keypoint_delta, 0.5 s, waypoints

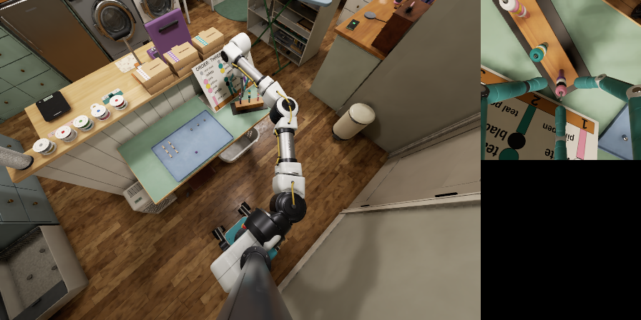R -2 807 753, 0 100 0, -74 0 -67, 40, tips 0 -27 199, 23 13 200, -23 13 200. Base. Camera 951, 0 93 36, 100 0 0

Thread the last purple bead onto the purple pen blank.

R463447455504500505498501497t500497500i503502500m498502500 B499500500
